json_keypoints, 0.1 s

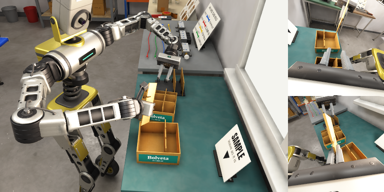R 431 -50 265, -3 85 -53, 100 5 3, 3. L 407 183 256, 8 -87 -49, -99 -13 7, 32. Base. Camera 745 -724 875, -35 71 -61, 90 44 1
{"right": {"points": [434.6, -151.8, 328.5, 419.6, -50.7, 264.5, 442.8, -49.6, 265.1]}, "left": {"points": [397.9, 287.1, 314.3, 381.1, 179.5, 257.4, 432.9, 186.2, 253.7]}, "base": [0.0, 0.0, 0.000]}

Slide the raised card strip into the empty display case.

{"right": {"points": [440.7, -138.0, 337.2, 426.7, -49.2, 257.1, 446.6, -47.8, 257.7]}, "left": {"points": [394.5, 316.4, 316.7, 378.8, 218.4, 244.4, 430.2, 227.5, 239.9]}}
